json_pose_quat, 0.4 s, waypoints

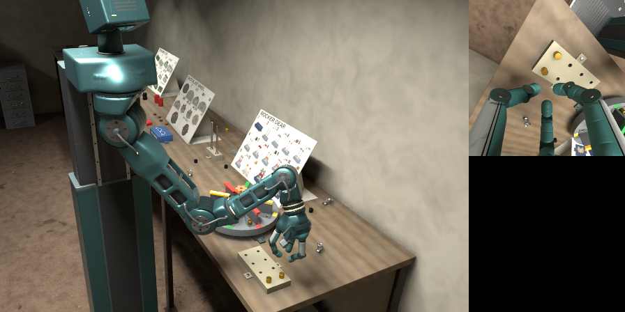R 346 371 113, -18 1 -98, -98 -7 18, 23, tips 0 -20 152, 17 10 153, -17 10 152. Base. Camera 1086 -287 878, -77 48 -42, 52 85 3
{"arm": {"position": [0.346, 0.371, 0.113], "rotation": [0.056, 0.729, -0.678, -0.068], "gripper": 0.023, "thumb": [0.000, -0.020, 0.152], "index": [0.017, 0.010, 0.153], "middle": [-0.017, 0.010, 0.152]}, "base": [0.000, 0.000, 0.000]}

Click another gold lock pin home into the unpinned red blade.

{"arm": {"position": [0.347, 0.363, 0.054], "rotation": [0.056, 0.719, -0.690, -0.066], "thumb": [0.000, -0.020, 0.153]}}
